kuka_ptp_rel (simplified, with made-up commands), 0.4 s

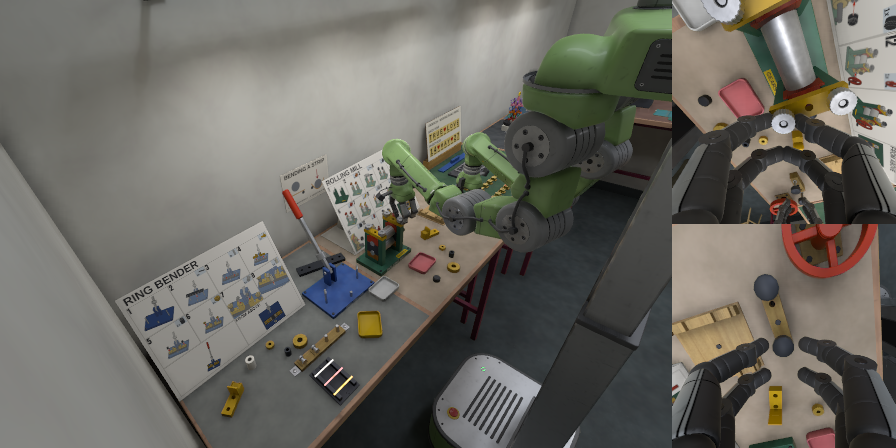R joints 13 -12 24 98 56 -142 -121, 411 -270 95, 0 1 -100, -96 27 0, 30, tips 18 -23 146, 18 23 146, -18 22 146, -18 -22 147. L joints -18 -4 60 51 139 135 -54, 494 20 163, -6 -15 -99, 91 -41 0, 17, tips 19 15 146, 18 -17 146, -18 -5 141, -18 4 141. Torso joints 831. Base. Camera -63 849 841, 61 -55 -58, -71 -71 -7

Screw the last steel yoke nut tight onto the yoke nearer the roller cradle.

R: PTP_REL {A1 -0.21, A2 0.09, A3 0.02, A4 -0.12, A5 -0.05, A6 -0.03, A7 0.21}
R: GRIP(29.3)
L: PTP_REL {A1 -0.17, A2 0.80, A3 2.69, A4 -5.21, A5 -2.02, A6 1.67, A7 -16.49}
L: GRIP(1.0)
L: SET_thumb({thumb_x 0.1, thumb_y 1.5, thumb_z 0.7})
L: SET_index({index_x 0.0, index_y 0.8, index_z -1.3})
